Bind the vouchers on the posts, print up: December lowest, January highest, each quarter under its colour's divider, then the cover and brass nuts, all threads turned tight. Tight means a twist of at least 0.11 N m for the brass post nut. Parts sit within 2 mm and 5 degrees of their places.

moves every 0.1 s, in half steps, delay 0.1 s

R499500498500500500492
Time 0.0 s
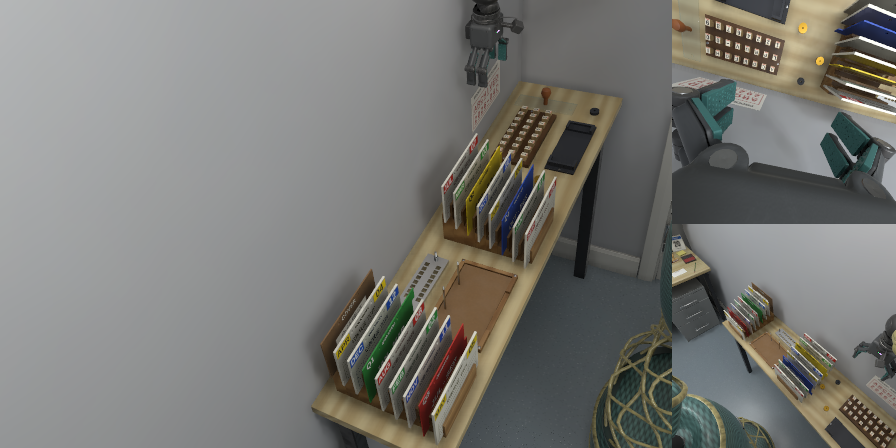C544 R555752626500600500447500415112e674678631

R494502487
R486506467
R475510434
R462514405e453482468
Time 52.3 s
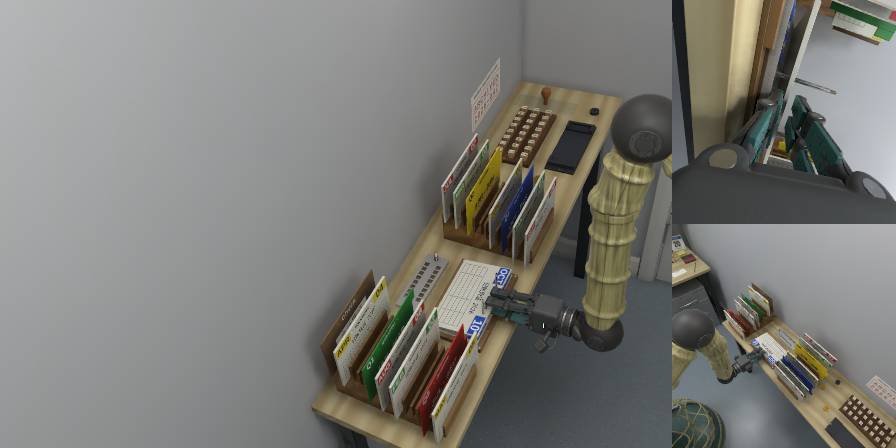C544 R539820498415507552494400503015e600697485

R545494475504498499500
R564482475512484492500
R563464494526466482500e519448451
R550452515537452477500e526432432
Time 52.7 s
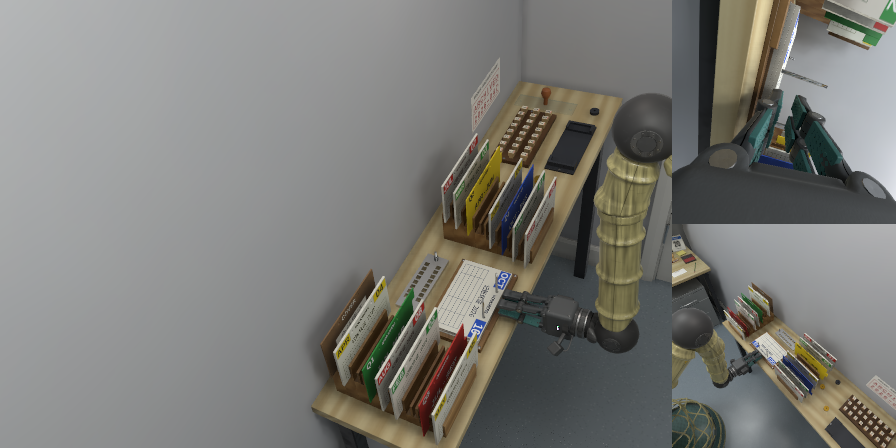C544 R547818494412507548491400499015e601694483

R532448530542446473500e534432430
R519448543544446473500e535440434
R512446549544446473500e530448437
R509448547542446473500e523460441
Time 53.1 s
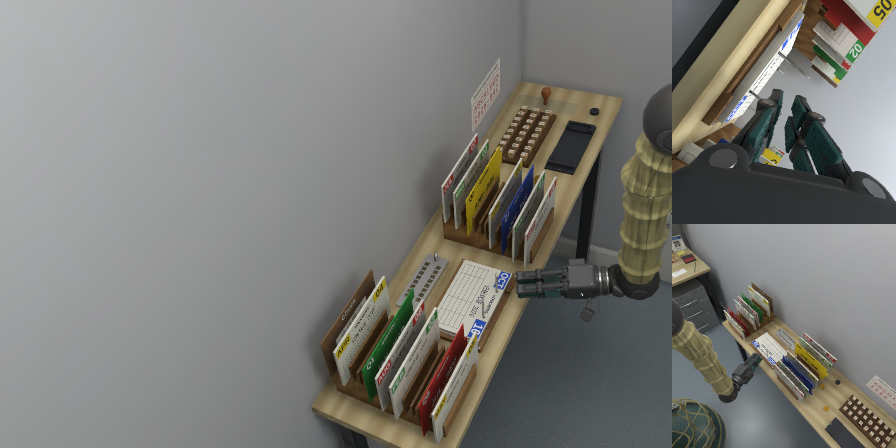C544 R555807500402515514481409463015e608680468

R506448548542446473500
R504452551544446473500
R504452551544446473500e518478474
R506454550542446473500e527478492
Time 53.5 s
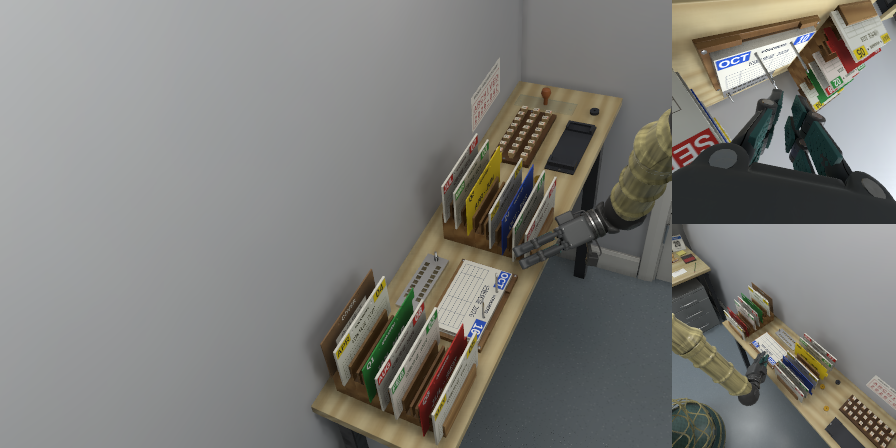C544 R556796511408535482488431429015e612673457

R507454554542446473500e511488488
R506460557544446473500
R503462555544446471500
R505466555542446471500e498502501
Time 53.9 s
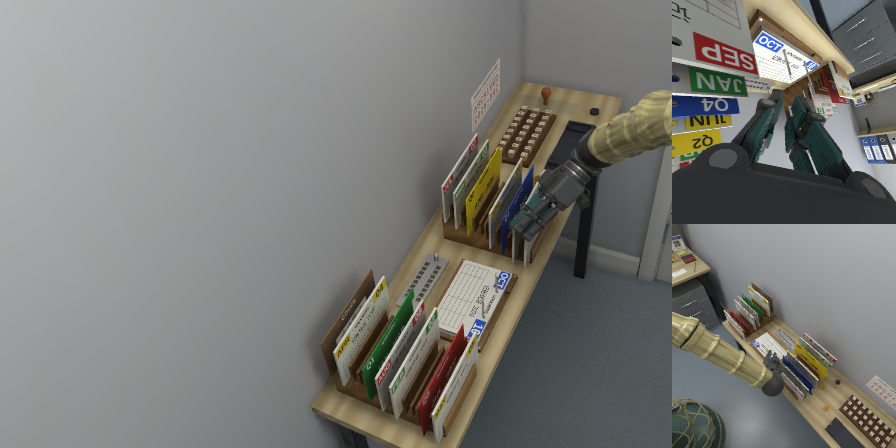C544 R558786524429561464510459410015e614671455

R506470557542446473500e500502508
R509472560543444475500e477516494
R504476557544444473500e477516492
R502480556544446473500e489508499
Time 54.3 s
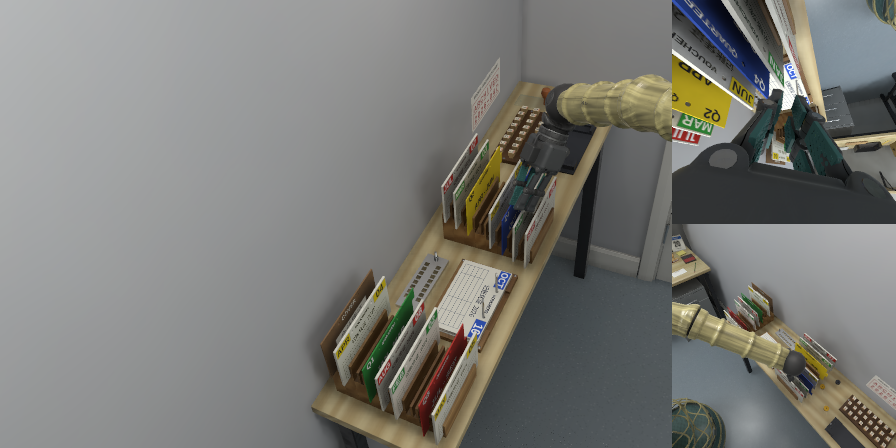C544 R560779537459584465543483411015e611673454

R507484560544446473500e479516492
R507500560542446473500e464528483
R503518553540450474500e461530482
R503530541532462480500e482516495
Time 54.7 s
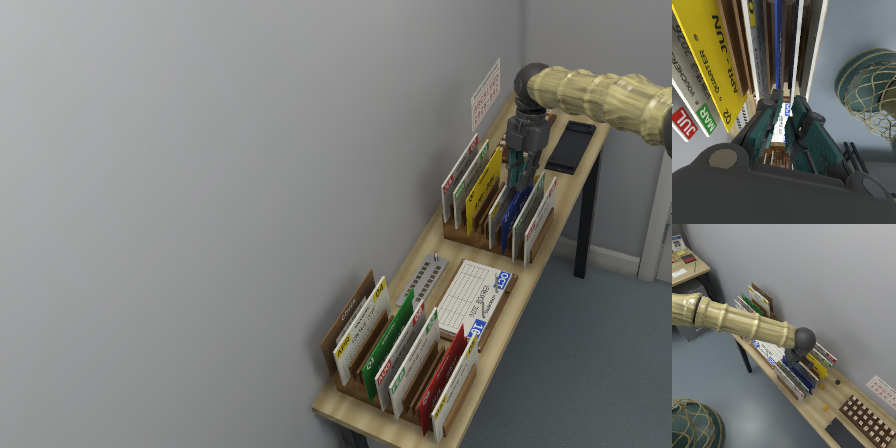C544 R561776551488598485574498433015e606677453

R502536522518478489500e495504506
R502530508509490495500e497504505
Re496504499
R499504496500498500500
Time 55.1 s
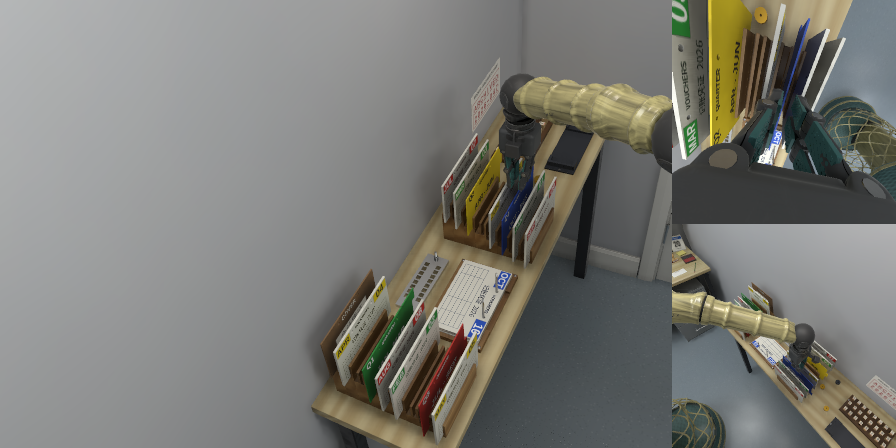C544 R562782557500600499586500448015e604679453

hold
hold
hold
hold
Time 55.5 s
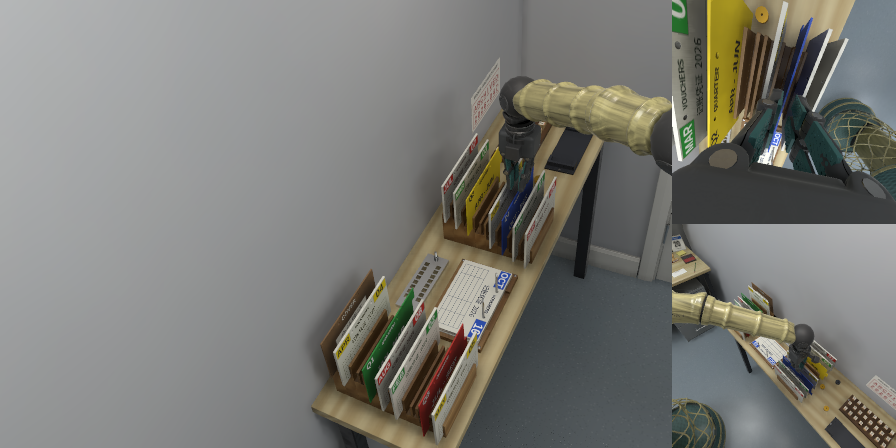C544 R561782557500600499586500449015e604679453

hold
R499500498
hold
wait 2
R500512500
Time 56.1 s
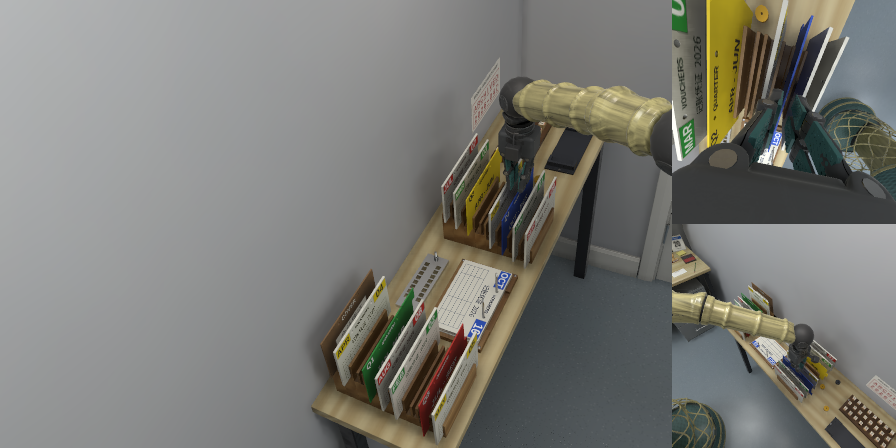C544 R561782557500600499586500449015e604679453

R500524500502502499500
R500534500
R500538500
R500532500
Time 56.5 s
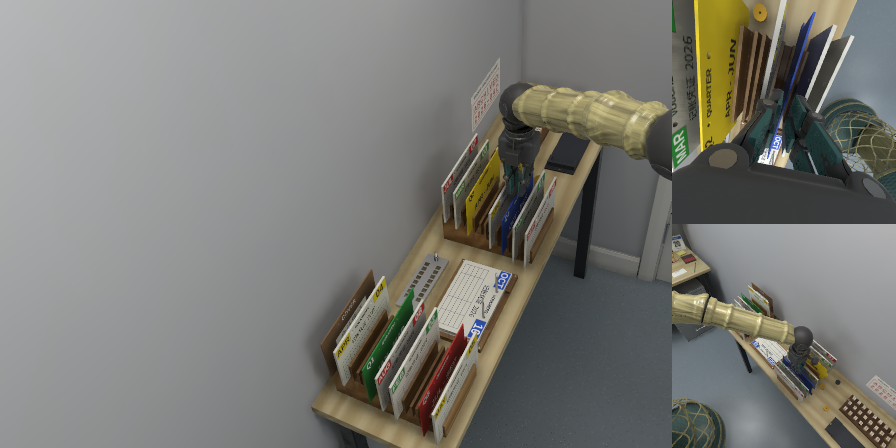C544 R561787557500600500586500448015e602681453

R500520500
R499508498
R501502498500498500485
hold
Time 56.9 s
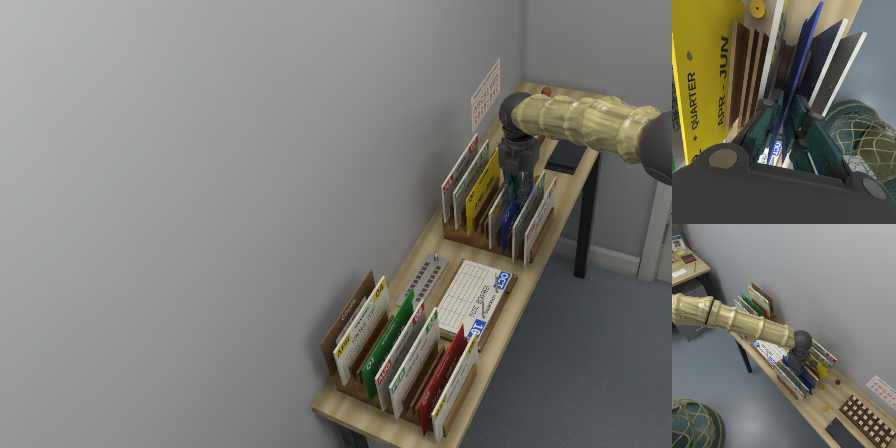C544 R561792557500600500586500448015e601683454

R500498500500500500500
hold
R499496498
R499478498e510490499
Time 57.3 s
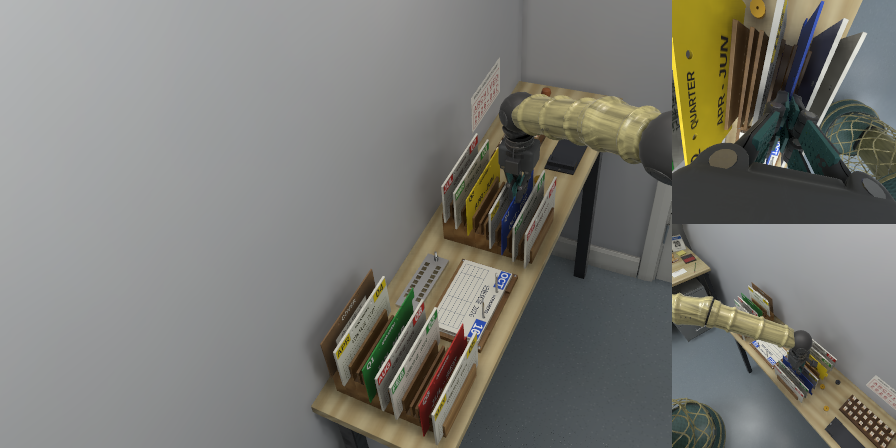C544 R561792557500600500586500449002e601683454

R499450498e517482493
R497414497e522474481
R492388488499504502500e526470474
R482380472491510505500e541460482
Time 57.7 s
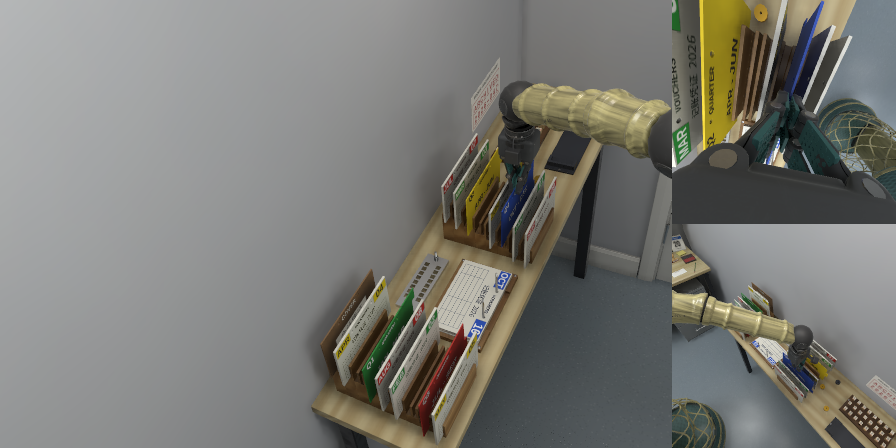C544 R561782556500600500586500449002e604679452

R475384455482518509500e547460491
R471408444471532517500e548464499
R473436435461546524500
R477464436454552528500
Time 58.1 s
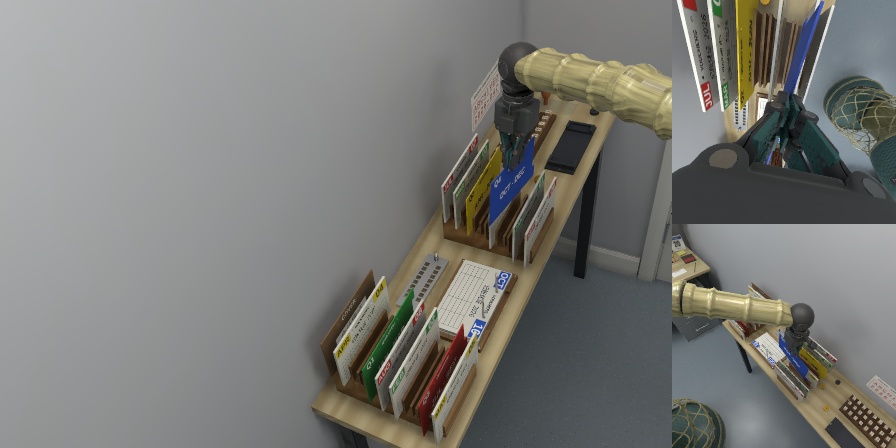C544 R556758548492599489577499437002e613671449

R481484441453552530500
R480502443453554530500
R480512445453554530500e548472513
R481520449454554530500e548474515
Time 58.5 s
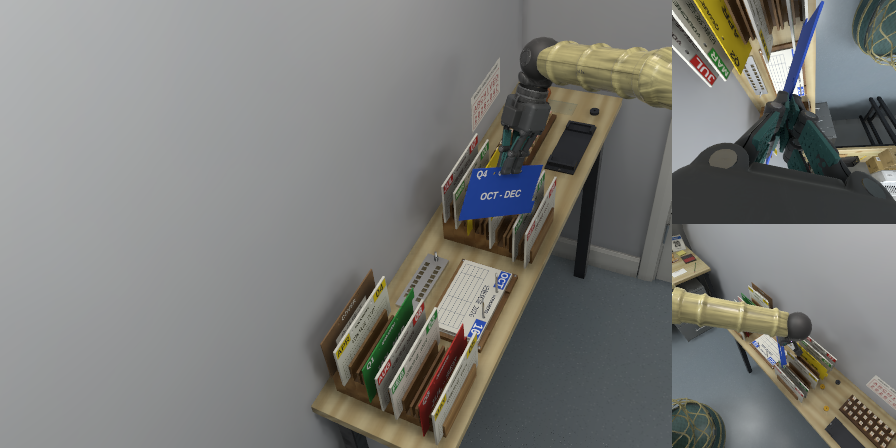C544 R552753534463586466549487414002e622665450

R485526454454554528500e546476516
R483532457452554528500e540480517
R483536457454554530500e539484520
R486540458454554528500
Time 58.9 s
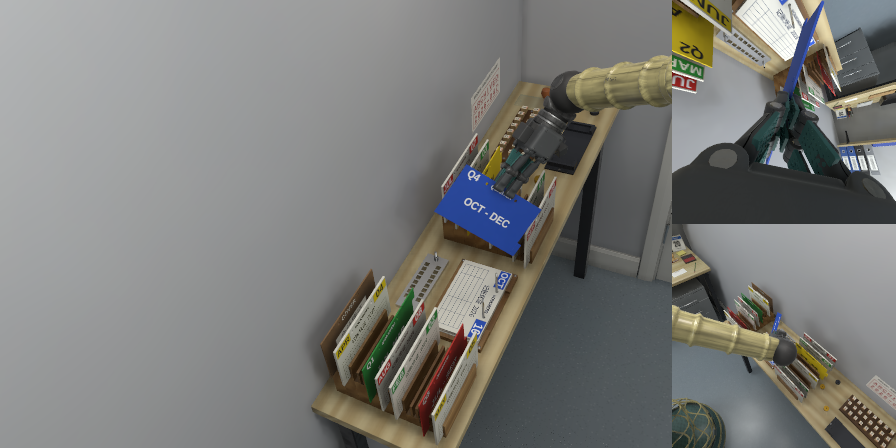C544 R548758524432562461517462409002e632659453

R486540460454554528500
R487544462454554528500
R488548464454554528500e505506532
R489550463454552528500e487514527
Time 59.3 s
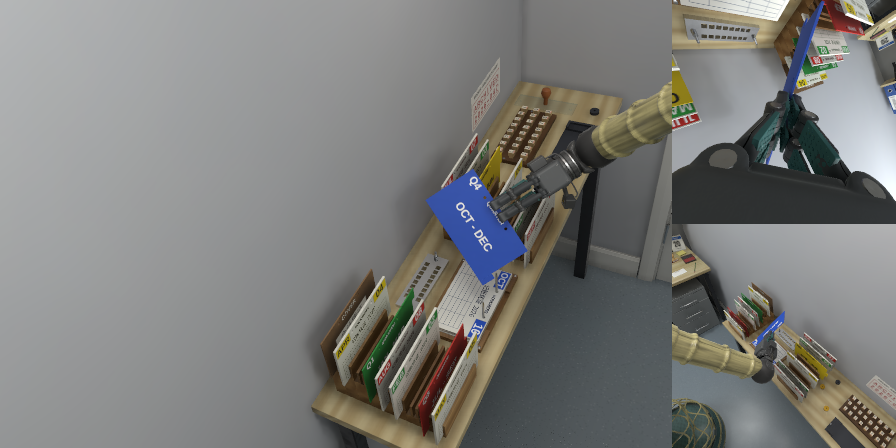C544 R544766515409534477495434425002e638657458

R490552465456552527500e472520525
R490554465458552527500e457528525
R491558467458550527500e445536526
R490566465458550527500e432548532
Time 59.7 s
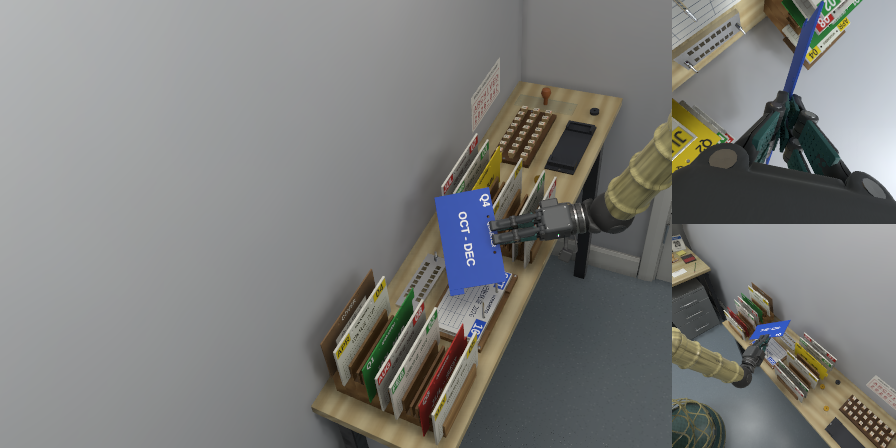C544 R542777508401511508487411456002e633661463

R490576465458550527500e422560539
R492586467463544523500e415574543
R491594469470534519500e411586546
R494578479479524512500e430576537
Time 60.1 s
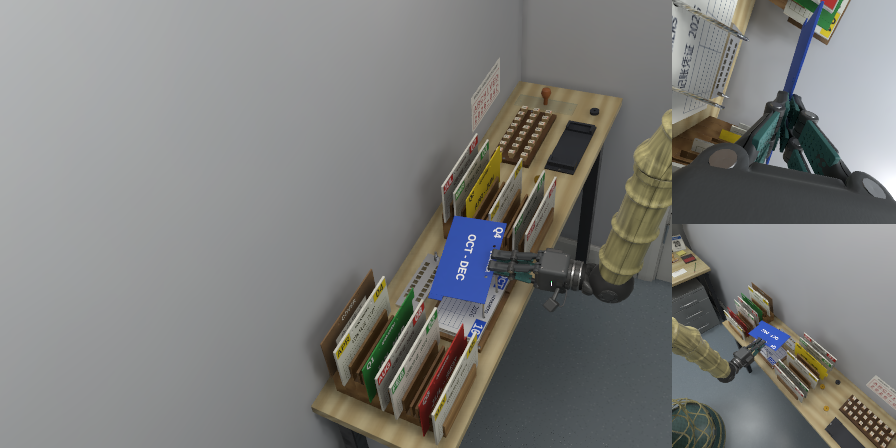C544 R540793500409501542494401489002e616674471

R497554488490512507500
R498526492
R499510496
hold
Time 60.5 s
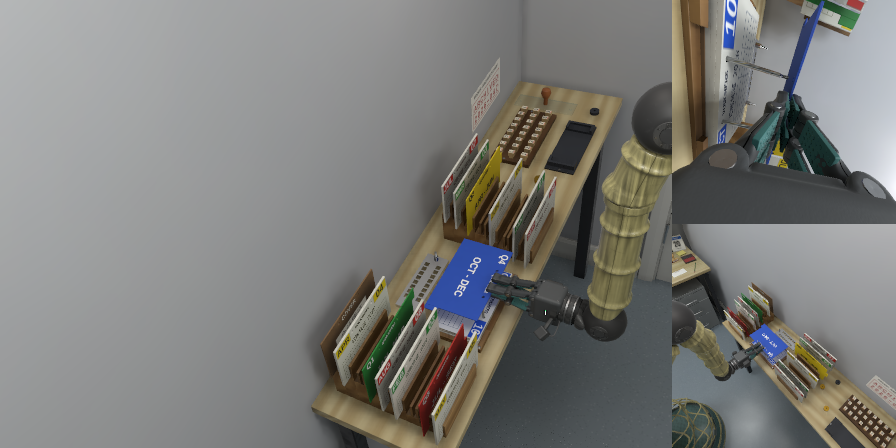C544 R539806497414499552500400499002e605687477

hold
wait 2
R501498502
hold
hold
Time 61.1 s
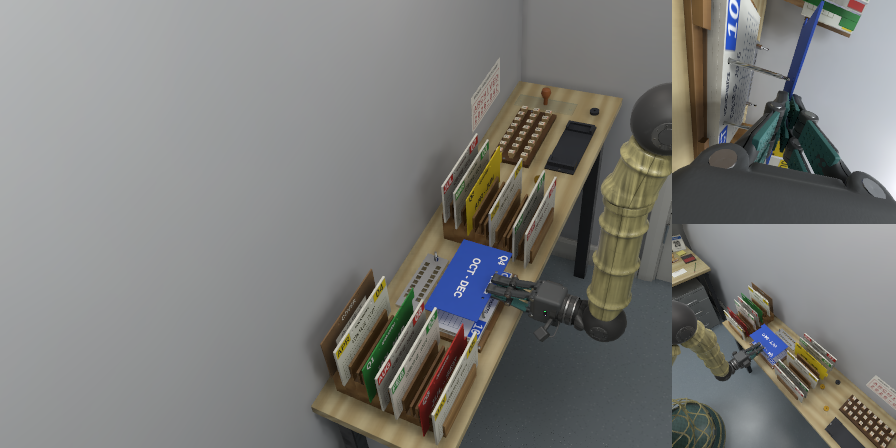C544 R539806497414500552500400499002e605687477

hold
R500500500497500497500
R498504501494500493500
R498508501
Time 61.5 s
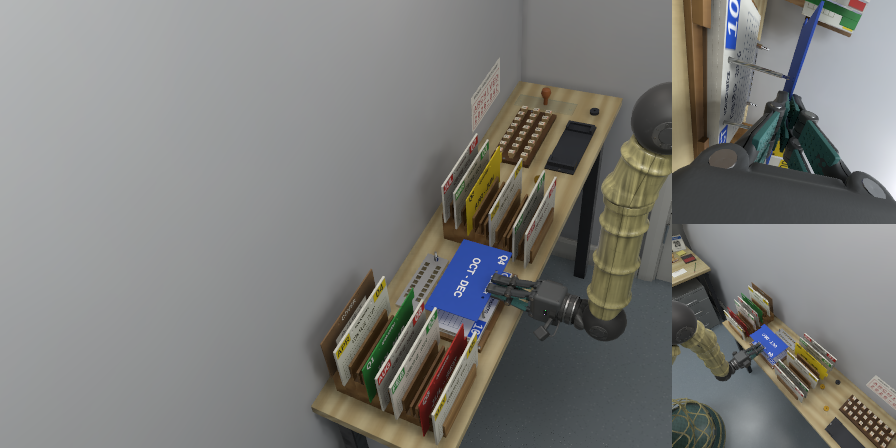C544 R539806497414501552499400500002e605686477

R500516500499500498500
R500534500499500496500
R500548500497500497500
R500546500497500497500e471536508
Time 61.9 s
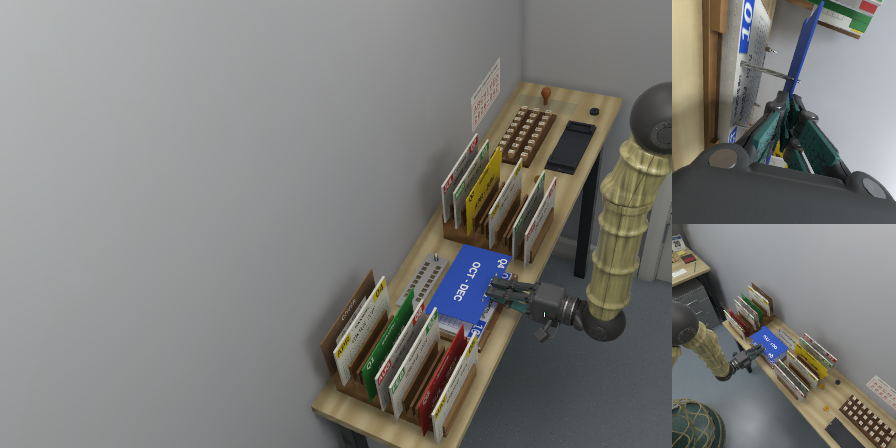C544 R539810498414505551496400502002e604688478

R498536501499500496500
R499518498
R500506500
hold
